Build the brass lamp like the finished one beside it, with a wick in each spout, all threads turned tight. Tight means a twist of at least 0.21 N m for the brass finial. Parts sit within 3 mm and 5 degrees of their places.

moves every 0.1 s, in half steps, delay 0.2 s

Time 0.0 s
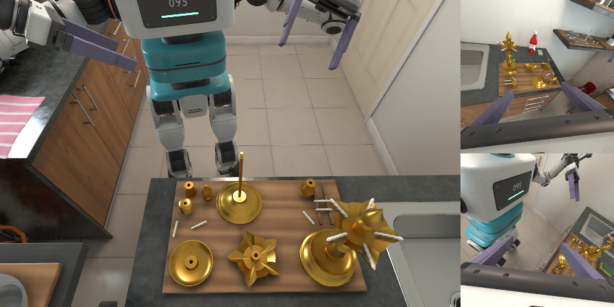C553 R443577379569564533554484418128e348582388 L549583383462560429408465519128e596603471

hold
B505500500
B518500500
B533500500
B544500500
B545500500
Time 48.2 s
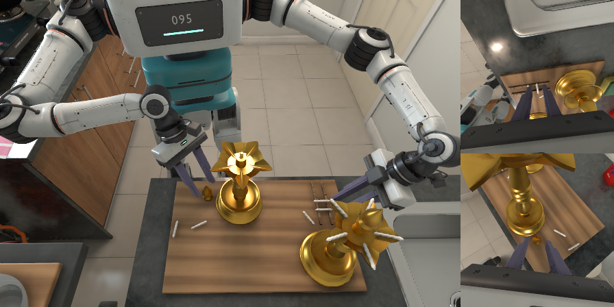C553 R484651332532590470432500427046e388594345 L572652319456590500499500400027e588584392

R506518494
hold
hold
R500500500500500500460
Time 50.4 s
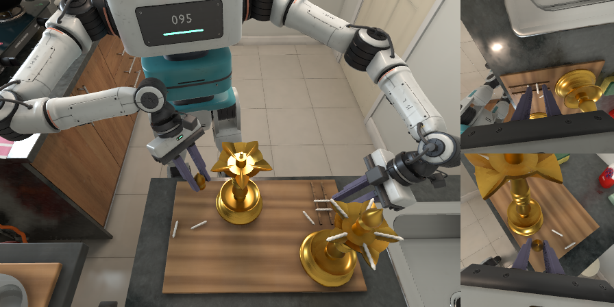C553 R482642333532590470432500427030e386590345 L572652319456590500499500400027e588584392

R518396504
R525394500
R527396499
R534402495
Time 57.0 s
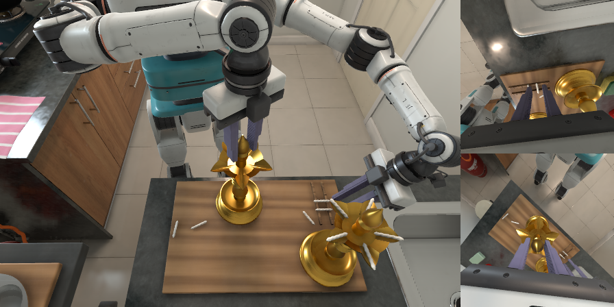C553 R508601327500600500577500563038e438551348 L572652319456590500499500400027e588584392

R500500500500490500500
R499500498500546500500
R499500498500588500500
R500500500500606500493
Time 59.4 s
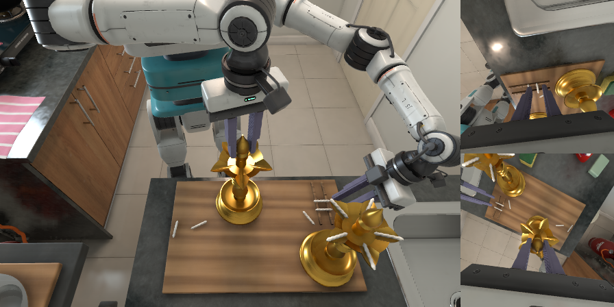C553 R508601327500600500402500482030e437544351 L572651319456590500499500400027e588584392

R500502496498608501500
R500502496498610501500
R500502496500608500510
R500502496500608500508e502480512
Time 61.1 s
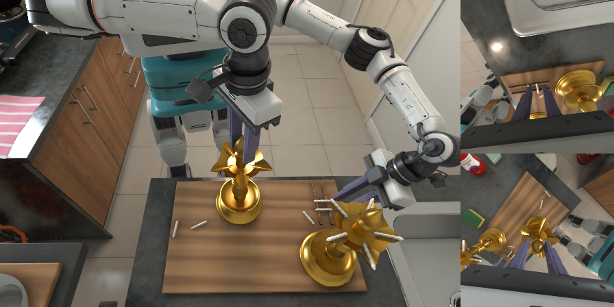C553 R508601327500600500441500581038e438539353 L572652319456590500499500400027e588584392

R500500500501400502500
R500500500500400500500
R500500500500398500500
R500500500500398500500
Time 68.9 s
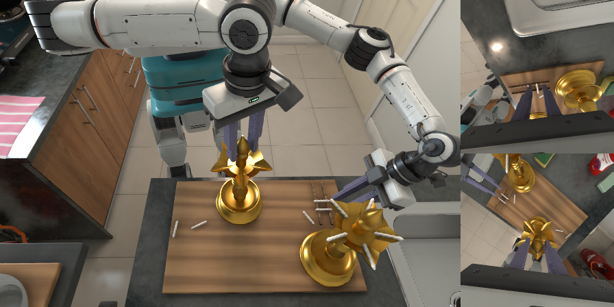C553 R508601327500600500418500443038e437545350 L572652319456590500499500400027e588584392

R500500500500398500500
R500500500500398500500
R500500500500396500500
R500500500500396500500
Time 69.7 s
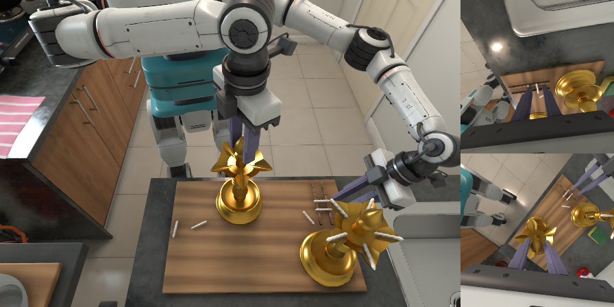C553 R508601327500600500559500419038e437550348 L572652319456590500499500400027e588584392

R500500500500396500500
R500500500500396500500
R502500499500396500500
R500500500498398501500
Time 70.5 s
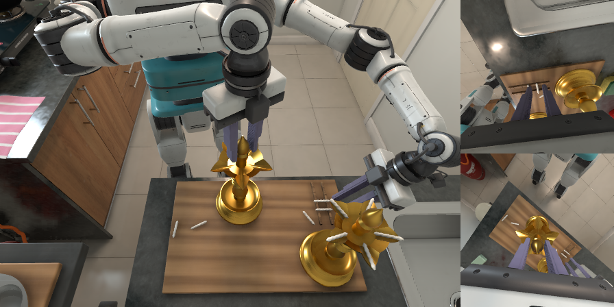C553 R508601327500600500580500560038e438552348 L572652319456590500499500400027e588584392

R500500500501490502500
R499500498500544500500
R499500498500584500493
R500500500500600500504
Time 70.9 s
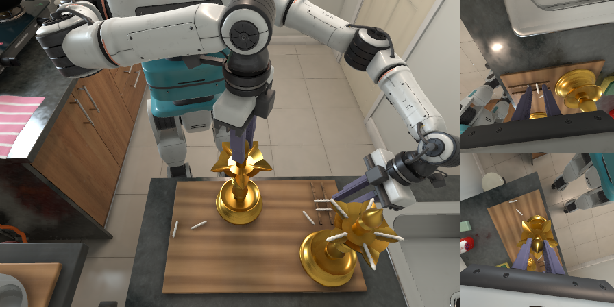C553 R508601327500600500548500588030e439553348 L572652319456590500499500400027e588584392

R500500500500604500500
R500500500500604500500
R500500500500602500500
R500500500500602500500e499486503
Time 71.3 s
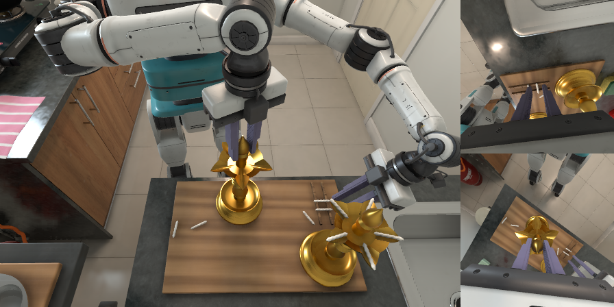C553 R508601326500600500594500535030e438552348 L572652319456590500499500400027e588584392

R500500500500604500500
R503500501500604500500
R503500501500604500500
R503500501500602500500
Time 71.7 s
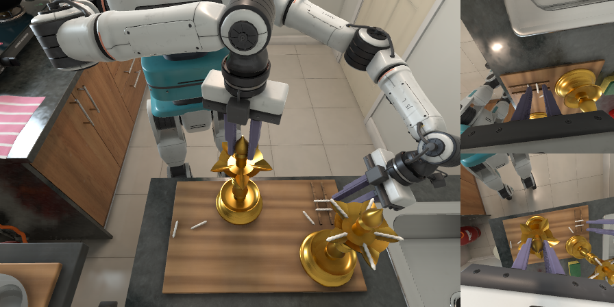C553 R508601326500600500591500458030e438550348 L572651319456590500499500400027e588584392

R503500501500602500500
R502500499500604500500
R503500498500604500500
R503500498499604498500
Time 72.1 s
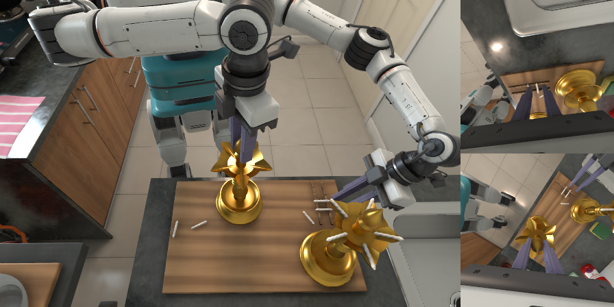C553 R508602327500600500534500406030e438549349 L572652319456590500499500400027e588584392

R503500498499602498500
R503500498499602498500
R503500498500604500500
R503500496500604500500
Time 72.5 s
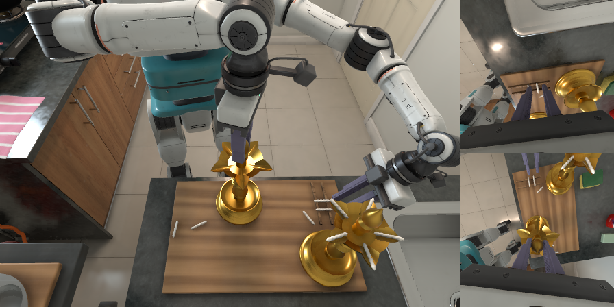C553 R508602327500600500458500409030e437547349 L572651319456590500499500400027e588584392

R503500496497604499500
R503500496497604499500
R503500496500604500500
R503500496500602500500e503484510
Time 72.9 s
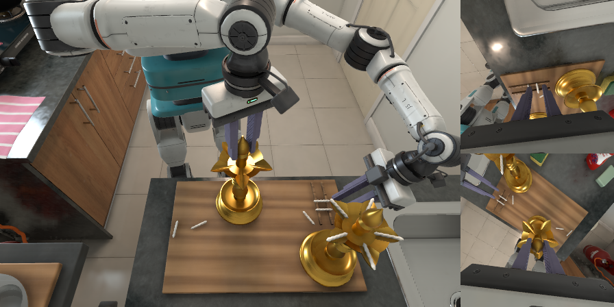C553 R508602327500600500406500467030e437545350 L572651319456590500499500400027e588584392

R500500496500602500500
R500500496498604501500
R500500496498604501500
R500500496498604501500
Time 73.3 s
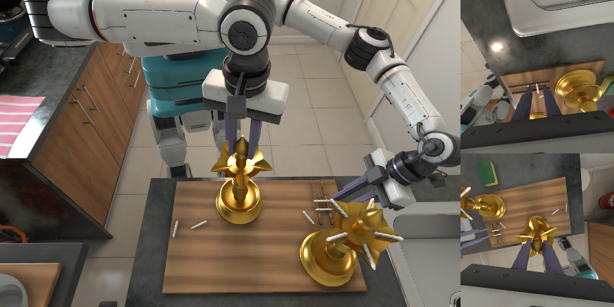C553 R508602327500600501410500543030e437542351 L572652319456590500499500400027e588584392

R500500496500604500510
R499500498500604500508
R499500498498596501500
R499500498498558501500
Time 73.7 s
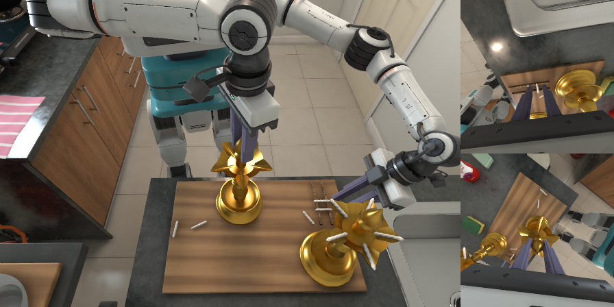C553 R508602327500600500468500595030e438540353 L572652319456590500499500400027e588584392

R499500498500520500500
hold
hold
hold
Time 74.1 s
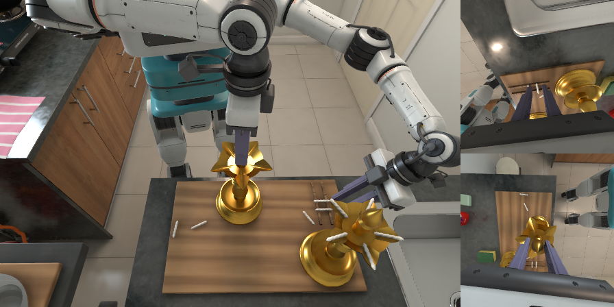C553 R508602326500600500514500599038e438538354 L572652319456590500499500400027e588584392

hold
hold
R500500500500456500500
R500500500500412500500
R500500500500398500500
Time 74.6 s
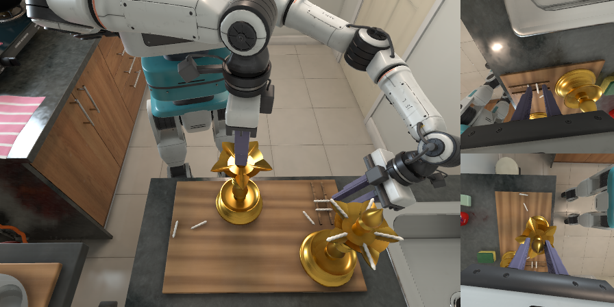C553 R508602326500600500509500600038e438538354 L572652319456590500499500400027e588584392

R500500500500396500500
R500500500500396500500
R500500500500398500500
R500500500500398500500
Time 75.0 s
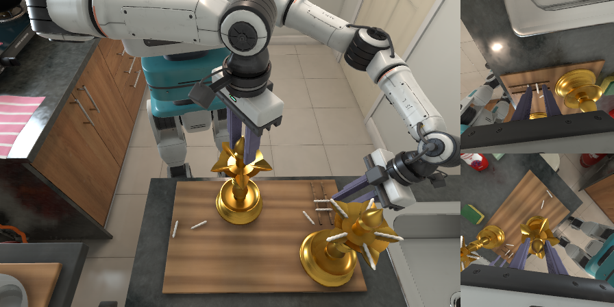C553 R508602327500600500436500577038e438541352 L572652319456590500499500400027e588584392

R500500500500396500500
R500500500500396500500
R500500500500396500500
R500500500500396500500
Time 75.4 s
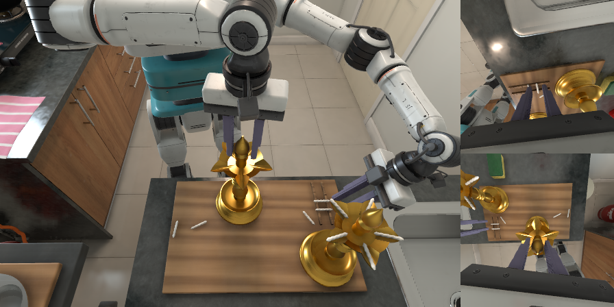C553 R508602327500600500400500509038e438544351 L572652319456590500499500400027e588584392

R500500500500398500500
R500500500500398500500
R499500498500396500500
R500500500500396500500
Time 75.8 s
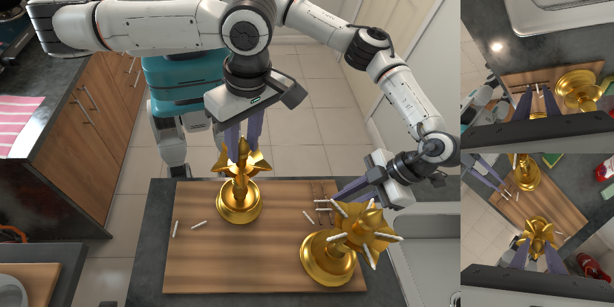C553 R508602327500600500424500435038e438546350 L572652319456590500499500400027e588584392

R500502500500398500500
R500502500500398500500
R500500500500396500500
R500498500500396500500
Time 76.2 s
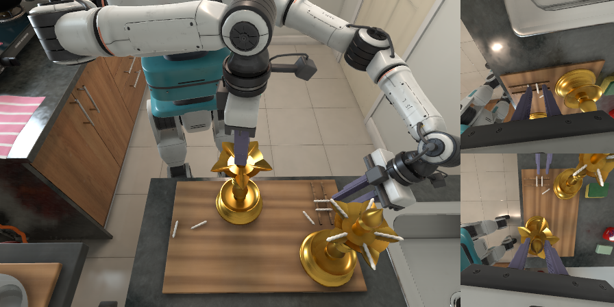C553 R508602327500600500493500400038e438548349 L572652319456590500499500400027e588584392

R500500500500396500500
R500502500500396500500
R500500500500398500500
R500498500501398502500
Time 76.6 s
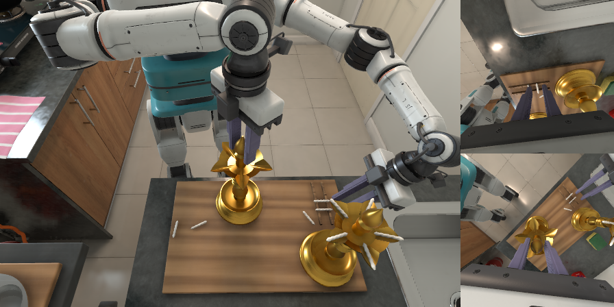C553 R508602327500600500566500425038e438550348 L572652319456590500499500400027e588584392

R500500500501396502500
R500500500500396500500
R500500500500396500500
R500500500500396500500
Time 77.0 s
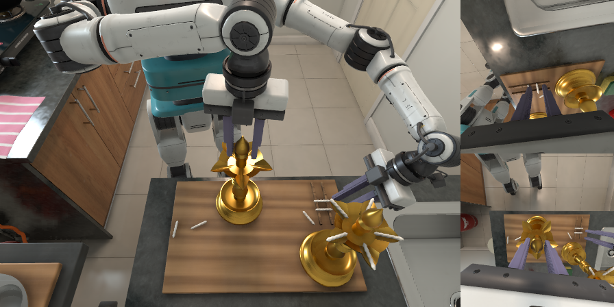C553 R508602327500600500600500495038e438551348 L572652319456590500499500400027e588584392

R501500502500398500486
R500500500500398500500
R500500500500404500500
R500500500498442501500
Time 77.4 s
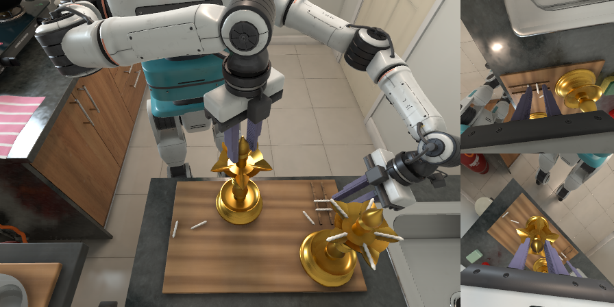C553 R508602327500600500574500567038e438553347 L572652319456590500499500400027e588584392

R500502500498490501500
R499502498500544500493
R499502498500586500504
R500502500500602500500
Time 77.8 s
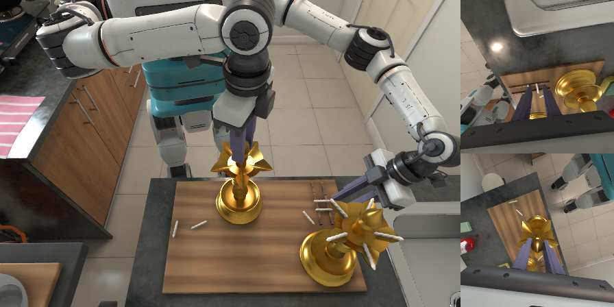C553 R508602327500600500552500585030e438553347 L572652319456590500499500400027e588584392

R500502500500602500500
R500502500500602500500
R500502500500604500500e497488504
R500502500500604500500
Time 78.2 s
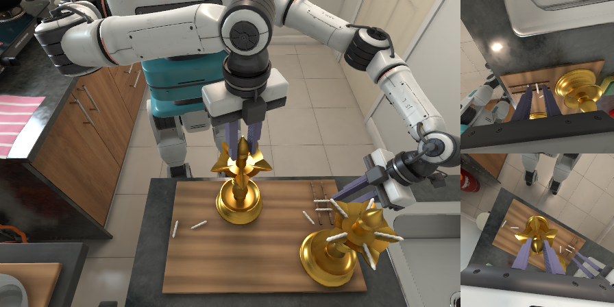C553 R508602327500600500597500526030e438552348 L572652319456590500499500400027e588584392

R500502500500602500500
R502502499500602500500
R502502499500604500500
R502502499500604500500
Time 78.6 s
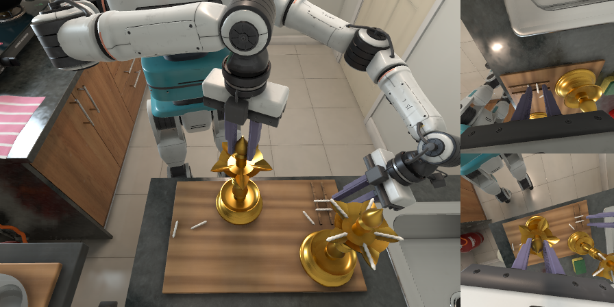C553 R508602327500600500586500450030e438550348 L572652319456590500499500400027e588584392

R502502499500602500500
R502502499500602500500
R503502498499604498500
R503502498499604498500
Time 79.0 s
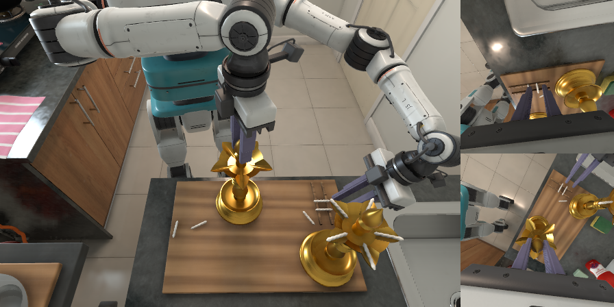C553 R508602327500600500525500403030e438549349 L572651319456590500499500400027e588584392

R503502498500604500500
R503502498500604500500
R503502498497604499500
R503502496497602499500
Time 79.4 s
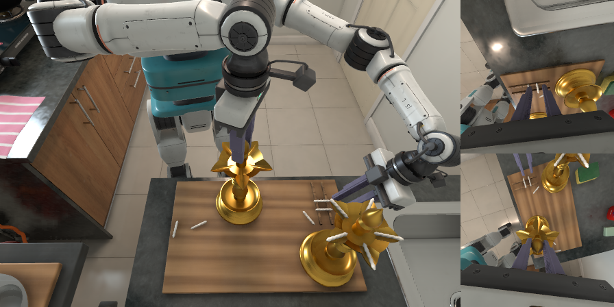C553 R508602327500600501448500414030e438547349 L572651319456590500499500400027e588584392

R503502496500602500500
R503502496500604500500
R503502496498604501500
R503502496498604501500
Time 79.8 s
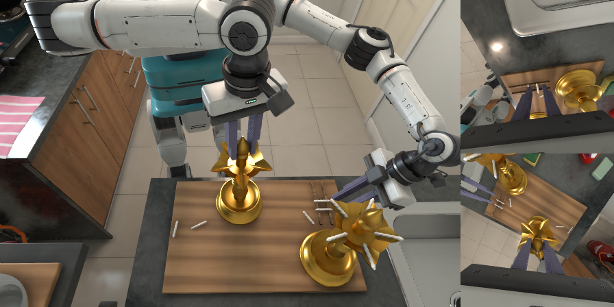C553 R508602327500600501403500476030e437546350 L572651319456590500499500400027e588584392

R501502497498604501500
R501502497500602500500e499482507
R501502497500602500500
R501502497498604501500
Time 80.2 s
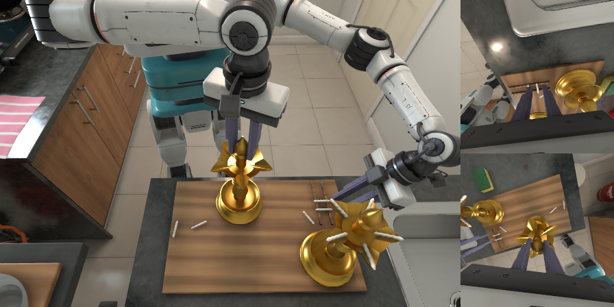C553 R508602327500600500415500553030e438543351 L572651319456590500499500400027e588584392

R501502497498604501510
R501502497500602500508
R499502498499596498500
R499502498498560501500
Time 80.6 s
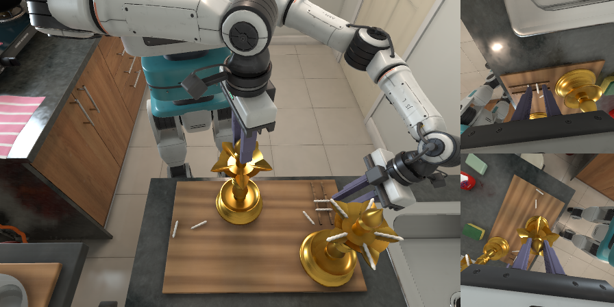C553 R508602327500600500478500597030e438540353 L572652319456590500499500400027e588584392

hold
R503498501500502500500
R500498500
hold
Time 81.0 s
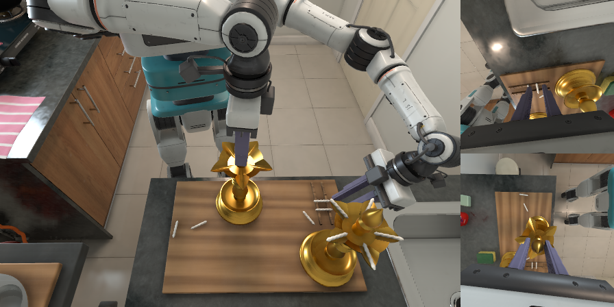C553 R508602326499600500514500599038e438538354 L572652319456590500499500400027e588584392

hold
hold
R500500500500454500500
R500500500500408500500
R500500500500392500500
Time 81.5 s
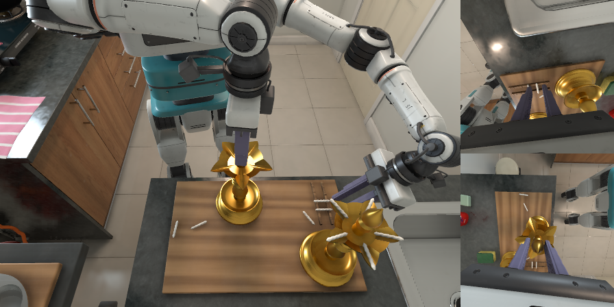C553 R508602327500600500514500599038e438538354 L572652319456590500499500400027e588584392

R500500500500392500500
R500502500500392500500
R500500500500392500500
R500500500500392500500
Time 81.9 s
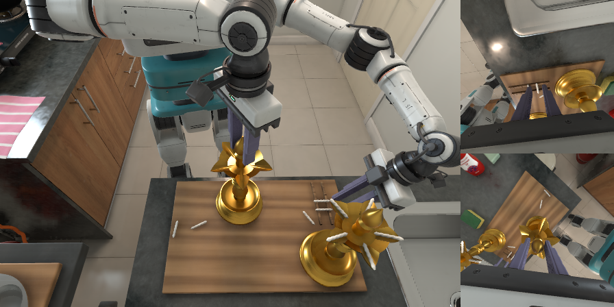C553 R508602327500600500442500581038e438541352 L572652319456590500499500400027e588584392

R500500500500392500500
R500500500500392500500
R500500500500392500500
R500500500500392500500
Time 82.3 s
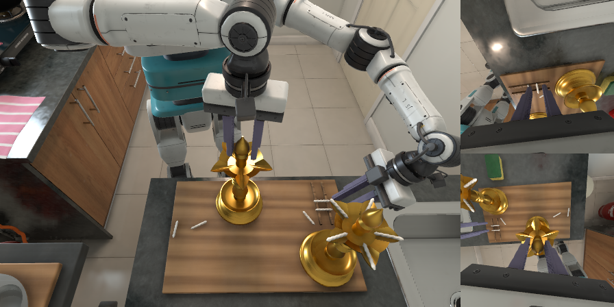C553 R508602327500600500401500512038e437544350 L572652319456590500499500400027e588584392

R500502500500390500500
R499500498500390500500
R500500500500392500500
R500500500500392500500
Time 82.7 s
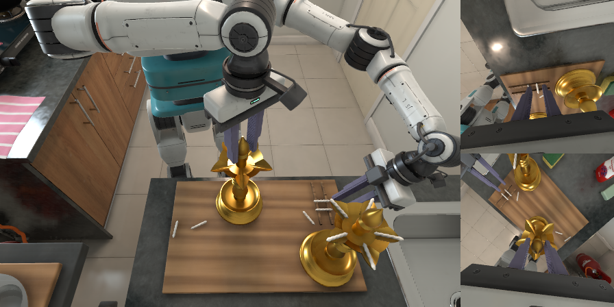C553 R508602327500600500425500434038e437547349 L572652319456590500499500400027e588584392

R500500500500392500500
R500500500500392500500
R500500500500392500486
R500500500500392500500
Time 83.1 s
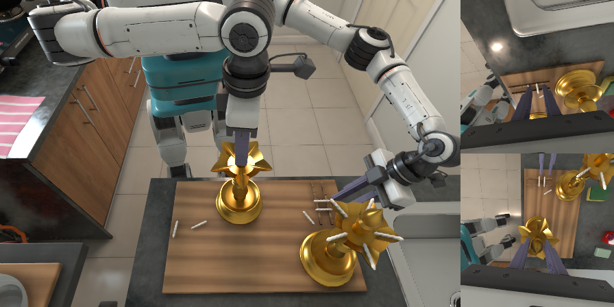C553 R508602326500600500498500400038e437549348 L572652319456590500499500400027e588584392

R500500500500400500500
R500500500500440500500
R500500500500490500500
R502500499500544500500
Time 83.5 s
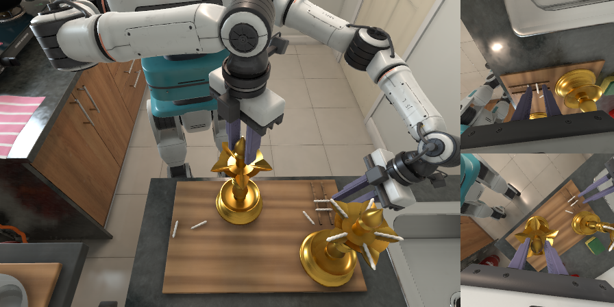C553 R508602327500600500571500429038e438551348 L572652319456590500499500400027e588584392

R502500499500584500500
R502500499500600500493
R502500499500604500504
R502500499500604500500
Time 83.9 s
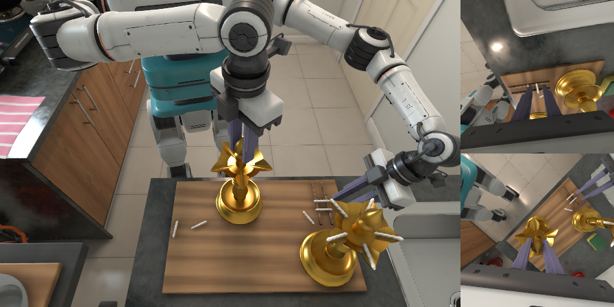C553 R508602327500600500551500414030e438550348 L572652319456590500499500400027e588584392

R502500499500604500500e501486506
R502500499500604500500
R502500499500604500500
R502500499500602500500
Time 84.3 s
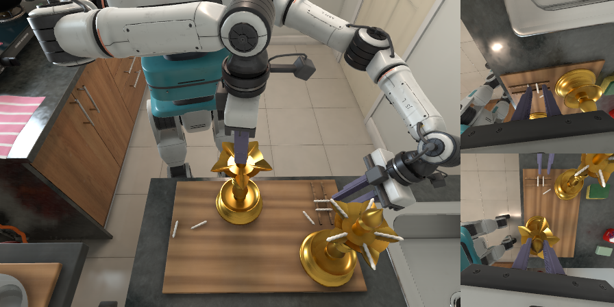C553 R508602327500600500475500403030e437548349 L572652319456590500499500400027e588584392

R501502497498602501500
R501502497498604501500
R501502497498604501500
R501502497500604500500
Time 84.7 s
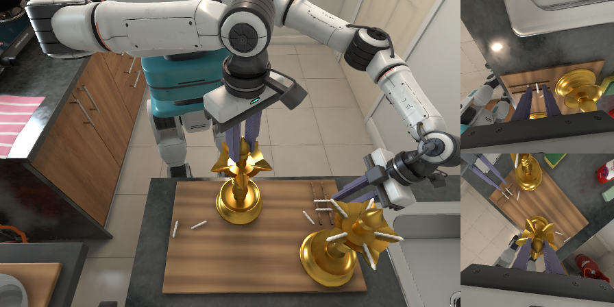C553 R508602327500600500414500449030e437546350 L572651319456590500499500400027e588584392

R501502497500604500500
R501502497498604501500
R501502497498604501500
R501502497500604500500
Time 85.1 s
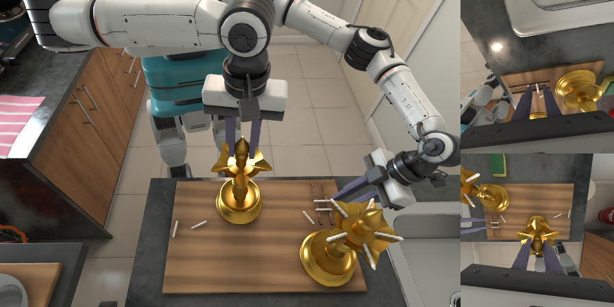C553 R508602327500600501403500525030e437544350 L572652319456590500499500400027e588584392

R502500499500604500500
R502500499500604500500
R502500499499598498490
R502500499499568498500
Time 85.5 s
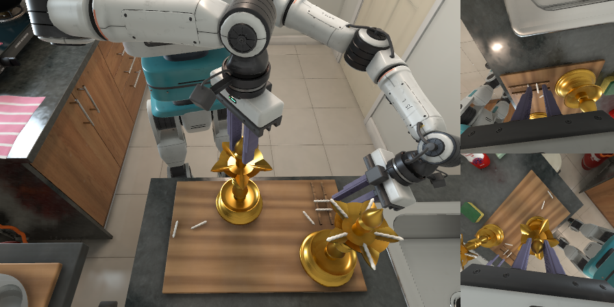C553 R508602327500600500449500586031e438542352 L572652319456590500499500400027e588584392

R502500499500536500500
R502500499500522500500e505492504
R501500497500520500500
R501500497500520500500
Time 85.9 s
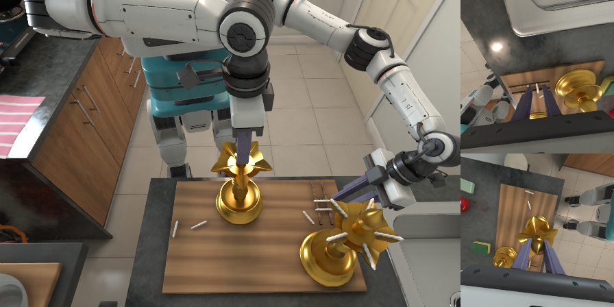C553 R508602327500600500498500600031e438540353 L572652319456590500499500400027e588584392

R501500497500518500500
R499500498500512500500
hold
hold
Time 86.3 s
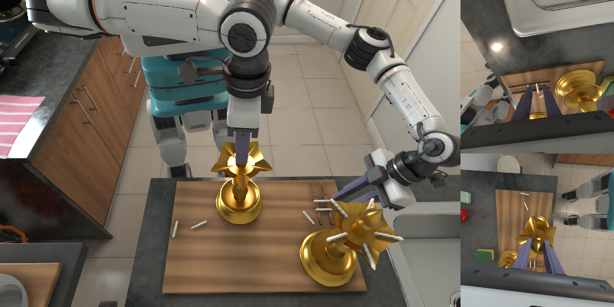C553 R508602327500600500511500599030e438539353 L572652319456590500499500400027e588584392

hold
hold
R499500498498502501512
hold
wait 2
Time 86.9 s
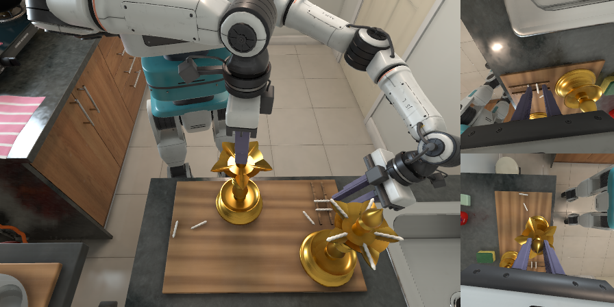C553 R508602327500600500513500599030e438539353 L572652319456590500499500400027e588584392

hold
hold
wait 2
R503500501500460500500
R503500501502420499500
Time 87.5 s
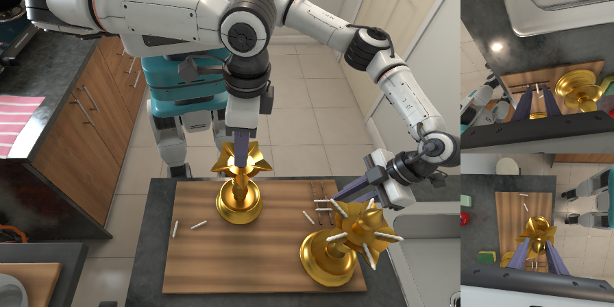C553 R508602326500600500514500599042e438538353 L572652319456590500499500400027e588584392

R500502500502408499500
R497502499500406500500
R500500500500406500500
R500500500500406500500
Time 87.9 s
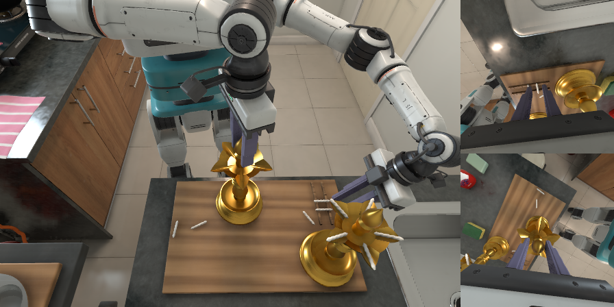C553 R508602326500600500458500591042e438541352 L572652319456590500499500400027e588584392

R500500500498406501500
R500500500500406500482
R500500500500408500500
R500500500500414500500
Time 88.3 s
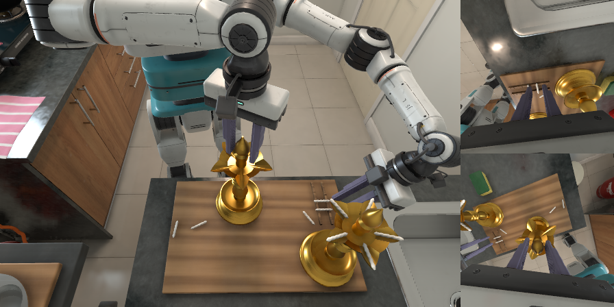C553 R508602326500600500408500540042e437543351 L572652319456590500499500400027e588584392

R500500500500448500500
R500500500500492500500
R500500500500544500500
R500500500500586500500
